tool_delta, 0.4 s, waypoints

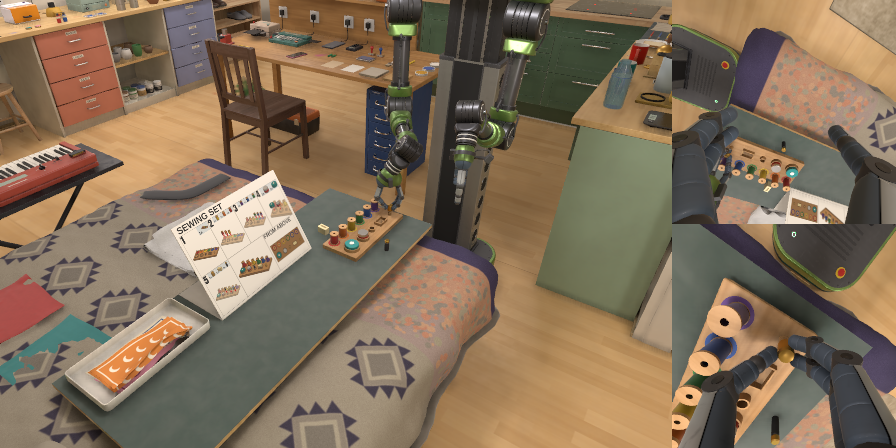R 188 980 1556, 7 100 1, 100 -7 4, 11, tips 0 -15 145, 12 13 147, -12 13 147. L 373 785 1333, -1 100 -1, -25 -1 -97, 100, tips 0 59 146, 12 -58 146, -12 -58 146. Base. Camera 1042, -1 56 83, 100 1 0

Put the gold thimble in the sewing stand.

R500499508500500500497t500502499i500498499m500498499 L500500500500500500501t500500500i500500501m500500501 B500500500
